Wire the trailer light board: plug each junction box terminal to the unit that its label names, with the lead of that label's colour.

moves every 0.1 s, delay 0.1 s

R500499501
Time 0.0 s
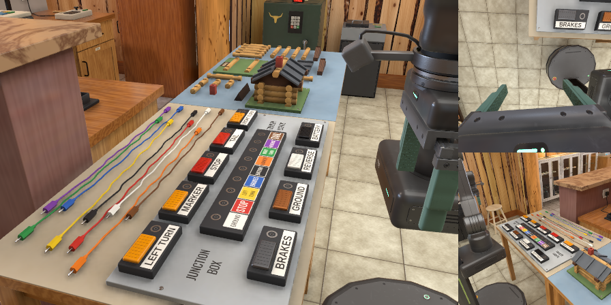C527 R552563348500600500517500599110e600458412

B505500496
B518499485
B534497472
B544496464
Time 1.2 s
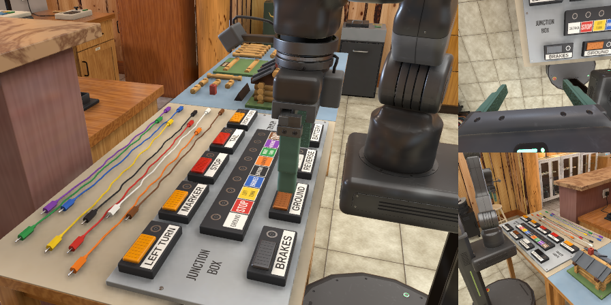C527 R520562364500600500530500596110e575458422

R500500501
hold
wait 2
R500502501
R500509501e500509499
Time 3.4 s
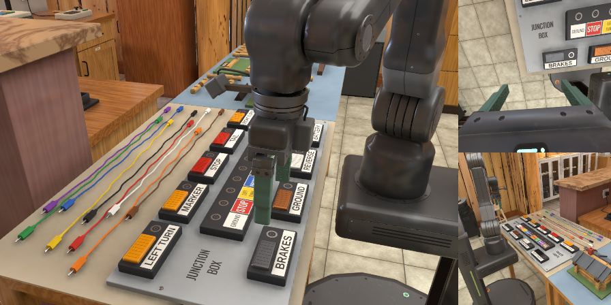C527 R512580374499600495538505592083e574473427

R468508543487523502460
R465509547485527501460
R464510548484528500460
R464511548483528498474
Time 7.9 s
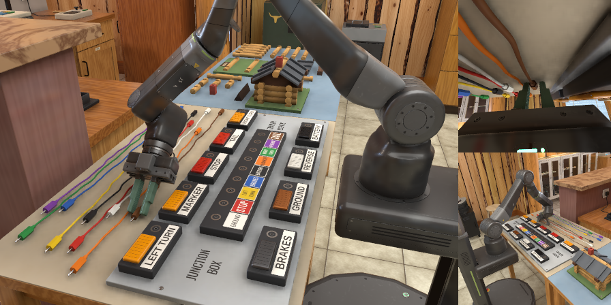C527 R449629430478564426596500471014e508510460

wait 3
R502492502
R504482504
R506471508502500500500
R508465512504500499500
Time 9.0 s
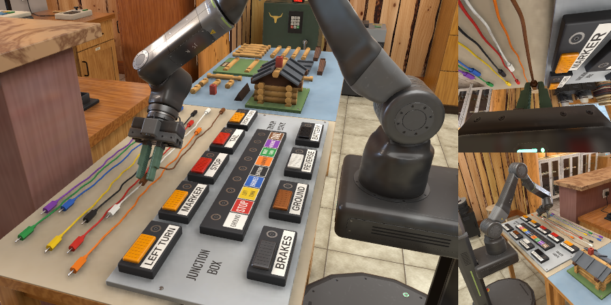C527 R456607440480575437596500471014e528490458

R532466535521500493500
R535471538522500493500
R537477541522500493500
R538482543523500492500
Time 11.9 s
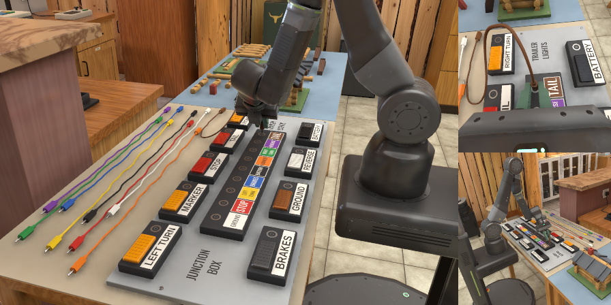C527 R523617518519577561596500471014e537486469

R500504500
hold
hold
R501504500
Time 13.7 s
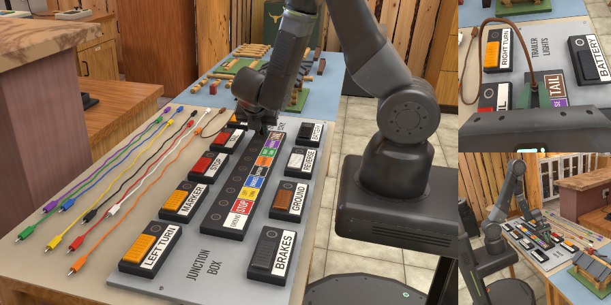C527 R523620518519577561596500471014e533488471

hold
hold
hold
R499495497
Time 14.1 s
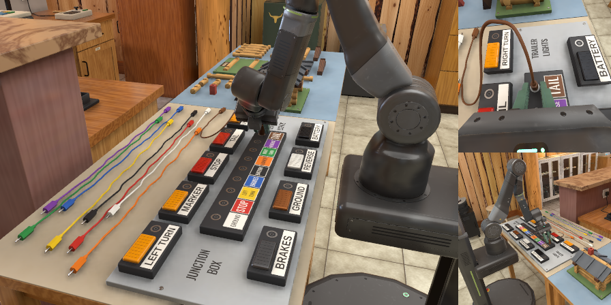C527 R523620519519577561596500471022e534488471

R498487493
R498478490
R498469489
R496462493499497497500
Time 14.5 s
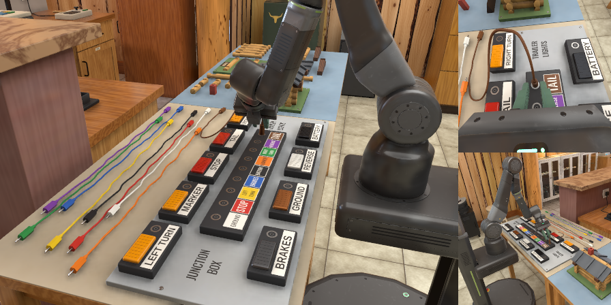C527 R522611515519577561596500471022e541482464

R493458500498491493500
R491463508497485488500
R489476514497480483500
R488487517496477480500
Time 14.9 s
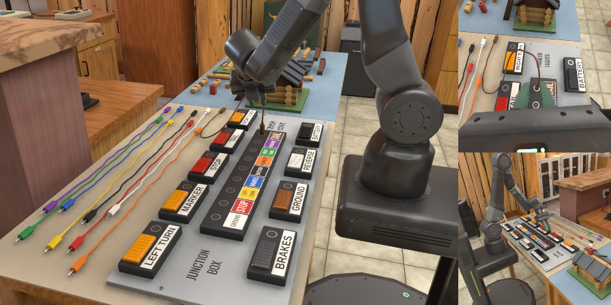C527 R518597517519576562598487487022e552477460

R487492518495476479500
R488494519495476479500
R488496519496476479500
R489496519496476479500
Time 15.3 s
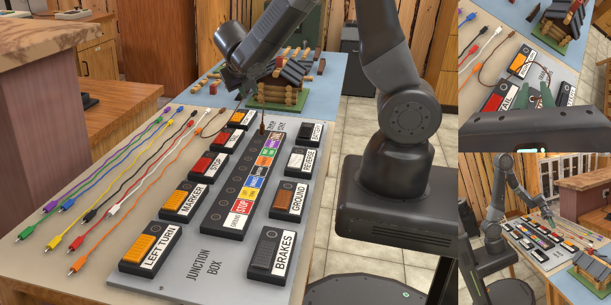C527 R512594526520574564584454527022e550478463

R488497518495476479500
R488498518495477479500
R489498519495477479500
R489499519495477479500
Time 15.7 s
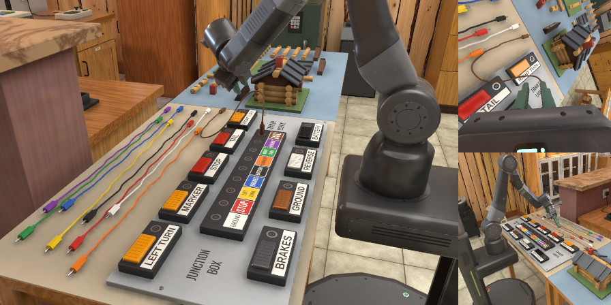C527 R506593534521573566551435556022e545481467

R488499519495477479500
R488500519495477478500
R489501519495477478500
R489502518495477478500
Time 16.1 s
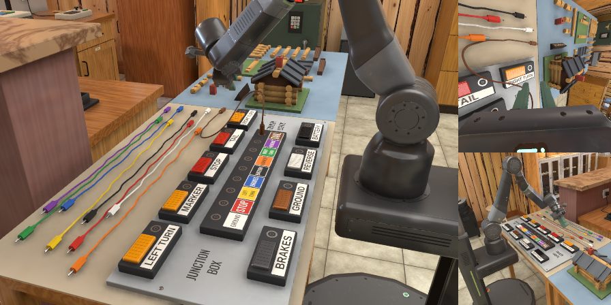C527 R501593542521571567506430571022e540484472

R489503518495478478500
R490505518495478478500
R490506519494478478500
R490507518494478478500
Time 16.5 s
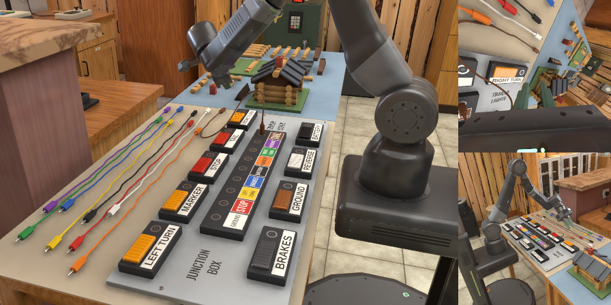C527 R496595551522569569459442571022e535489477

R491509517495478478500
R492511516495478477500
R493513515494479477500
R493515515494479477500
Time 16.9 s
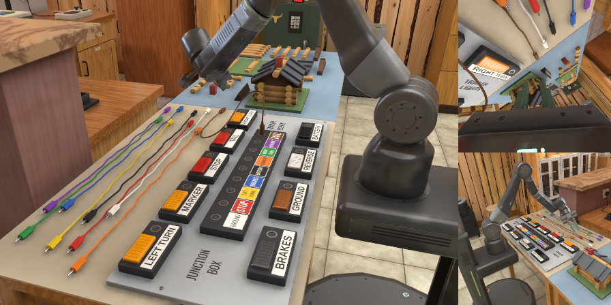C527 R492600558523567571423469555022e529495482

R495518515494479477500
R496523514495482480500
R497529514497487486500
R498530511498492492500
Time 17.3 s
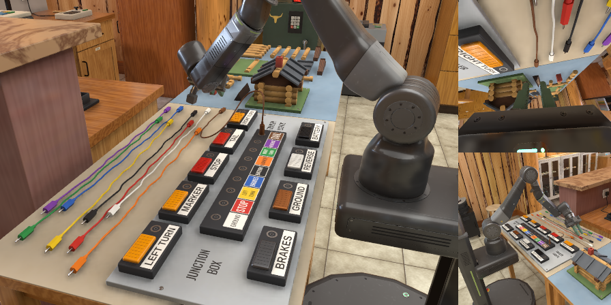C527 R489611565524565572406497533022e523503489

R501526507499497497500
R501517503
R501507501
hold
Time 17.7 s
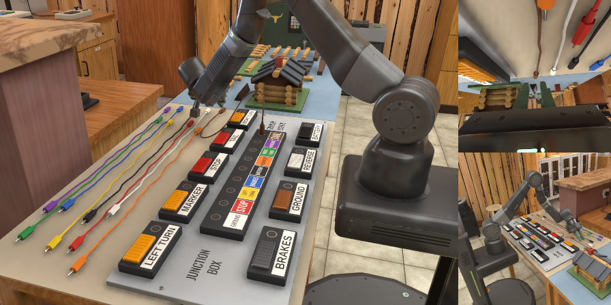C527 R489619567524565572405500531022e520509493

hold
hold
R503502509500503500500
R506506519501505500500
R508511524501507500500
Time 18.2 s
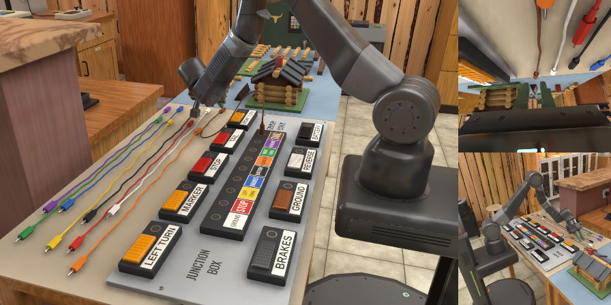C527 R490619568525565572405500532022e519510494

R508513524501508500500
R507514521500506500500
R505514515
R503512508
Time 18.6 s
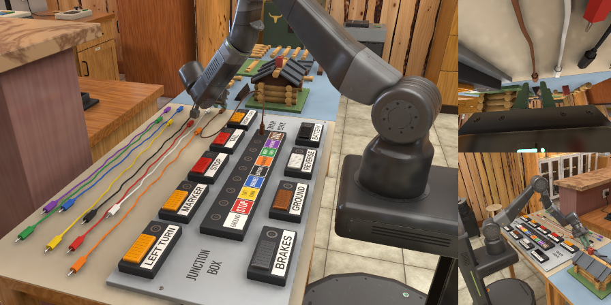C527 R493626580532564569409500542022e517519502

R502509503
R501504501
hold
hold
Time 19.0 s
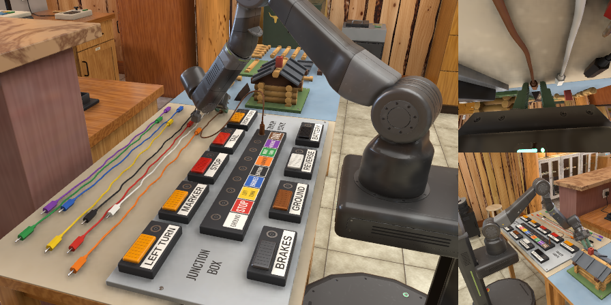C527 R493629581532564569409500542022e517521504

R501500499500500500479
hold
hold
hold
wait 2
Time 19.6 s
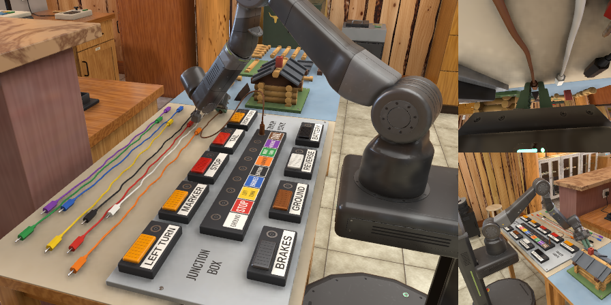C527 R493629582532564570409500542014e517521504

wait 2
R500490497
R499480495
R499469493496500502500
R499462490492500503500
R500455487485500505500
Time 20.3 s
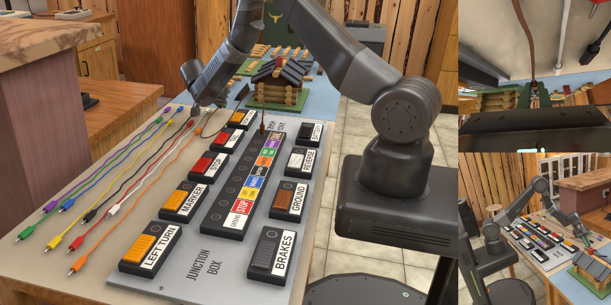C527 R493620579531568567409500542014e521511499

R501454484479500506500
R503455481476500507500
R503459477476499508500
R503464472476499509500
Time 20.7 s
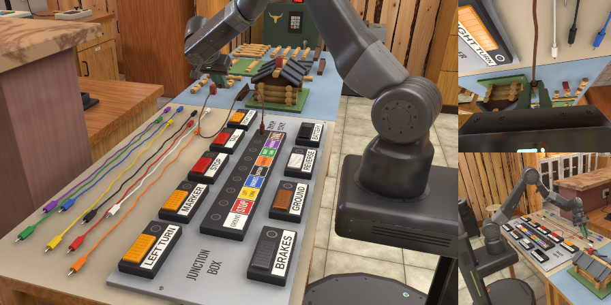C527 R493601572524587543409505540014e534496492

R503470468475499509500
R504477465475499509500
R504483462475499509500
R504489461476499509500
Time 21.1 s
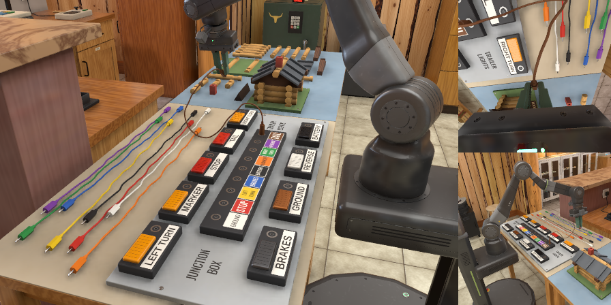C527 R495589558510599509407506536014e543489490

R504493461476499510500
R505498461475499510500
R505503461475499510500
R505511464476499510500
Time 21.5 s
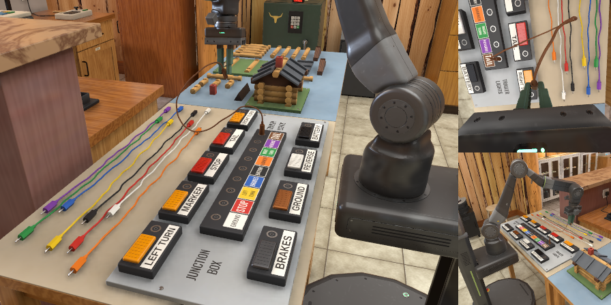C527 R496587542496596473405505532014e548487491

R505519467477499511500
R504531472479499510500
R504540477482499508500
R503541484489500504500
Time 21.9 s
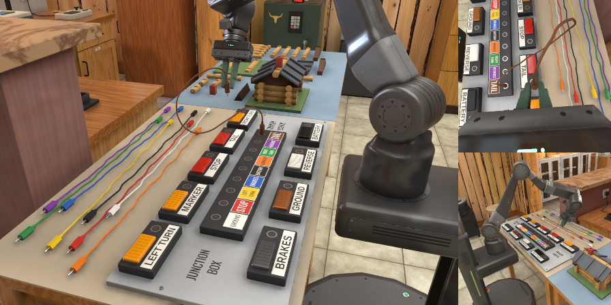C527 R498597528483581444404501529014e546493501

R502537490
R502530494500500500500
R501523497
R501515499
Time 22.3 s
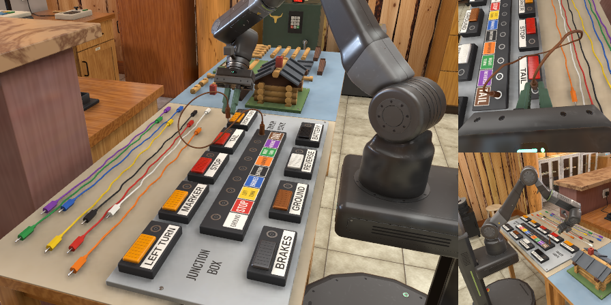C527 R498612525482577438404500529014e541500506

R501510499
R501508499
R500506499
R500503499
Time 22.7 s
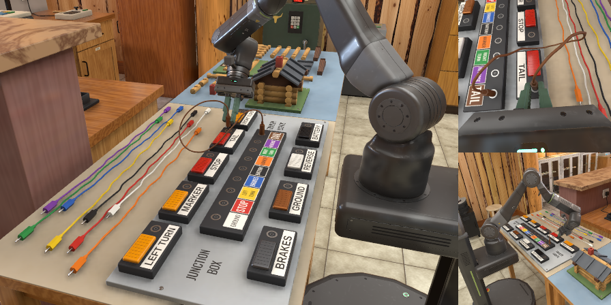C527 R498617525482577438404500529014e540502507

hold
hold
R501504499
R501509499
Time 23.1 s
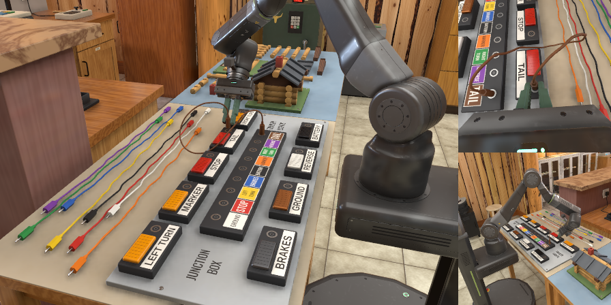C527 R498618525481576438404500529014e539502508

R500511499
R500511499
hold
hold
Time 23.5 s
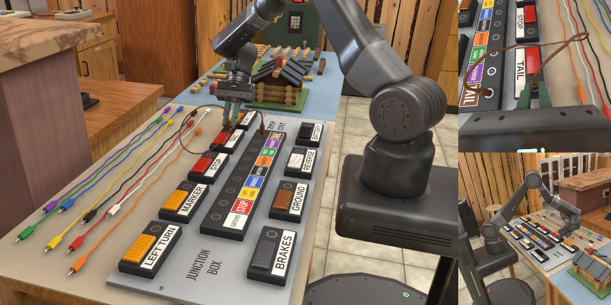C527 R498620525481576438404500529014e539504509

R500502499
R500498499
hold
hold
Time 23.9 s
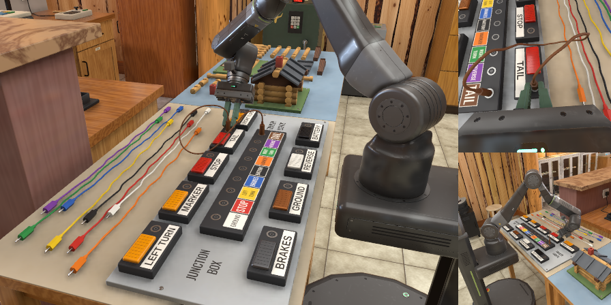C527 R498620525482577438404500529014e539503509

R500498500500500500510
R500498500500500501508
hold
hold
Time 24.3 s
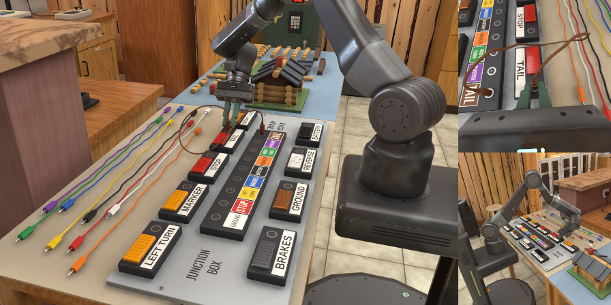C527 R498620525481576438404500529023e539503509

R501498499
hold
R501498500
R502491504
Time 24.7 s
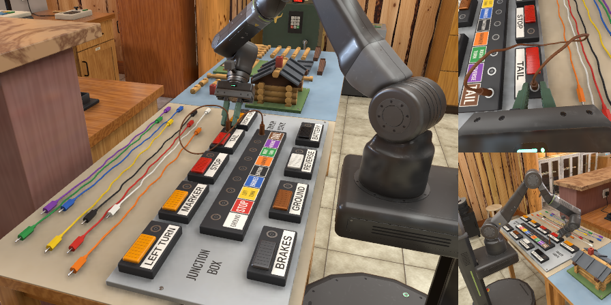C527 R498620525481576438404500529022e539503509

R503482508
R504470510
R503462509502500499500
R499457505510500497500
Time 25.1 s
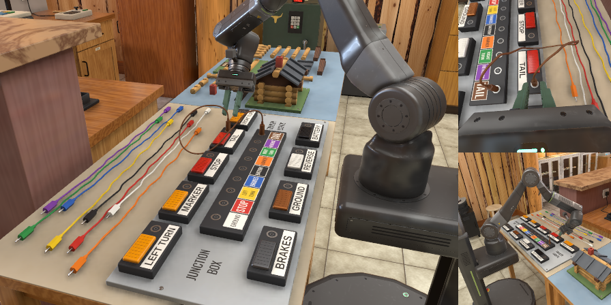C527 R499610529481577439404500529022e542500507

R492458501518500494500
R484467495525500491500
R477480492530500489500
R472489490532500489500
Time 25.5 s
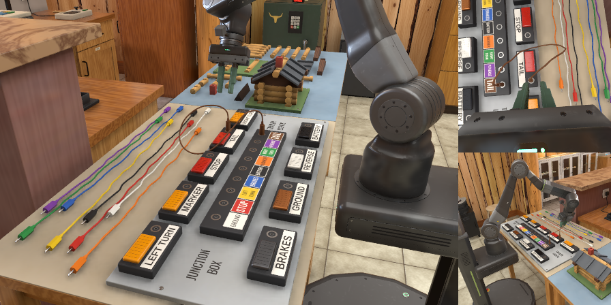C527 R493594528492595470404501529022e547486486

R471495489532500489500
R471500488532500490500
R471504489532500490500
R474511491532500490500
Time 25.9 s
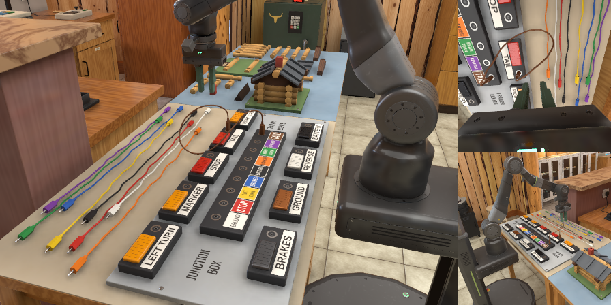C527 R480594523507598518405502530022e540485471

R477519494532500490500
R483525497532500490500
R487529500531500491500
R492533502526500493500
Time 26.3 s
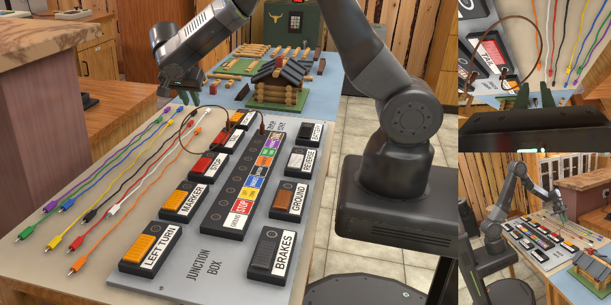C527 R472604522520577560405501531022e522496463

R496535504519500495500
R500531505510500497500
R501524505
R502512503
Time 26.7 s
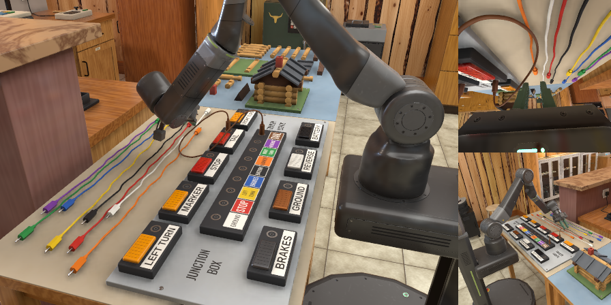C527 R470618523524564573405501531022e509508463

R501504501500500501500
hold
R501499500
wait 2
R504503509
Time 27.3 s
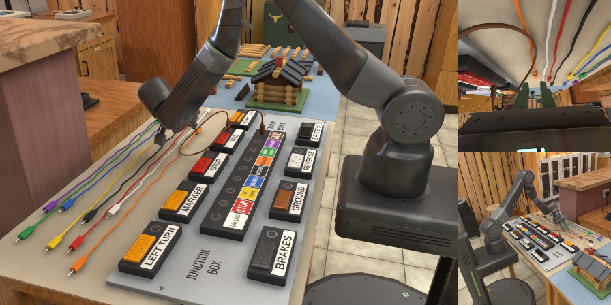C527 R471619523523564573405500531022e509509463

R507507519
R509511526
R509514526500499500500
R508515521
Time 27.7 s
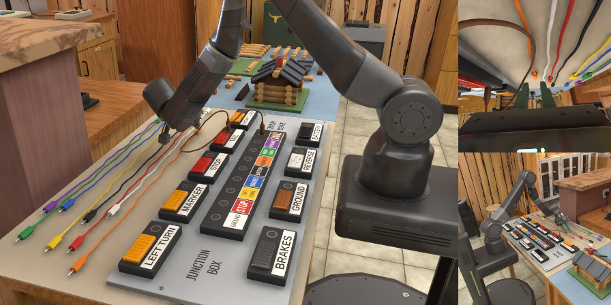C527 R473623532524564573405500531022e508512471

R505515515
R503513509
R502509504
R502504501
